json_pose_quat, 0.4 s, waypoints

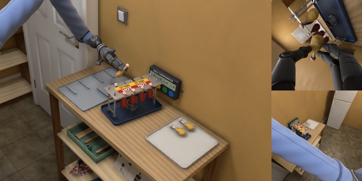R 293 -952 184, -82 -53 -23, 52 -50 -70, 21, tips 0 -26 176, 15 25 177, -15 9 177. Base. Camera -1176 -783 1103, 80 -14 -58, -12 -99 6
{"arm": {"position": [0.293, -0.952, 0.184], "rotation": [0.068, -0.605, -0.497, 0.618], "gripper": 0.021, "thumb": [0.000, -0.026, 0.176], "index": [0.015, 0.025, 0.177], "middle": [-0.015, 0.009, 0.177]}, "base": [0.000, 0.000, 0.000]}

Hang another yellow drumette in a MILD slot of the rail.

{"arm": {"position": [0.273, -0.939, 0.146], "rotation": [-0.031, -0.692, -0.314, 0.649], "gripper": 0.007, "thumb": [0.000, -0.018, 0.173], "index": [0.015, 0.020, 0.176], "middle": [-0.015, 0.002, 0.175]}, "base": [0.000, 0.000, 0.001]}
